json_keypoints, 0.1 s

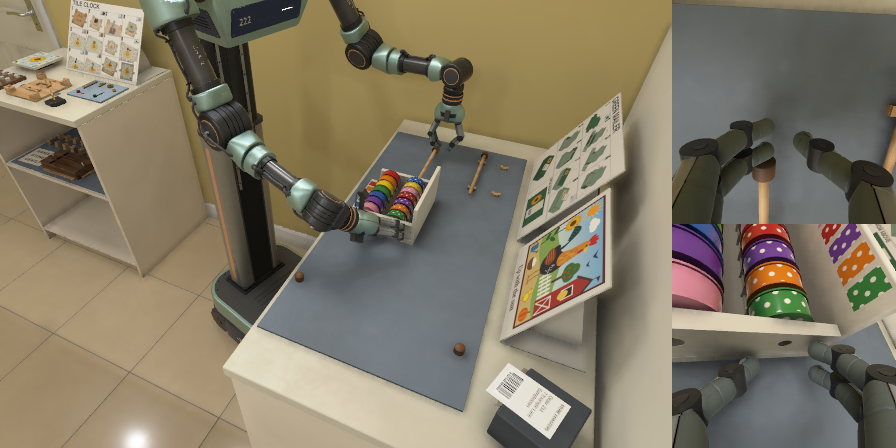R 571 -54 42, 27 73 -62, 86 10 50, 42, tips 0 -30 145, 12 29 147, -12 29 147. L 466 386 56, 0 0 -100, 96 27 0, 15, tips 0 17 145, 12 -16 147, -12 -16 146. Base. Camera 1007 -759 782, -50 57 -66, 76 66 0
{"right": {"points": [538.2, -142.2, 116.3, 544.5, -57.0, 26.5, 597.6, -51.0, 57.0], "thumb": [0.0, -29.9, 145.4], "index": [11.5, 28.5, 146.6], "middle": [-11.5, 29.0, 146.9]}, "left": {"points": [466.0, 386.3, 175.9, 483.0, 390.8, 55.9, 448.9, 381.4, 55.9], "thumb": [0.0, 16.7, 145.2], "index": [11.5, -15.7, 146.7], "middle": [-11.5, -15.8, 146.4]}, "base": [0.0, 0.0, 0.000]}

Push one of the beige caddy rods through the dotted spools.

{"right": {"points": [536.9, -138.0, 115.9, 542.4, -52.4, 26.4, 596.1, -46.3, 57.1], "thumb": [0.0, -31.4, 146.3], "index": [11.5, 28.6, 147.4], "middle": [-11.5, 28.9, 146.9]}, "left": {"points": [471.5, 369.2, 178.7, 488.7, 373.1, 58.7, 454.6, 363.6, 58.7], "thumb": [0.0, 16.4, 145.4], "index": [11.5, -15.4, 146.0], "middle": [-11.5, -15.7, 146.4]}, "base": [0.0, -0.1, -0.001]}
